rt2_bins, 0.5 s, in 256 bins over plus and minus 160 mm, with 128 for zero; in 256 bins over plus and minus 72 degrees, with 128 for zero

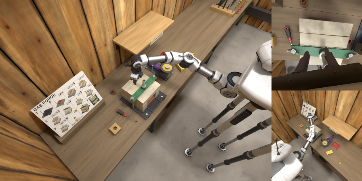R 805 336 275, 3 -4 -100, 33 -94 4, 45. Base. Camera 346 868 1252, 35 -40 -85, -77 -64 -1

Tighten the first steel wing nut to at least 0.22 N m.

0 108 175 116 129 132 189 152 128 128 128
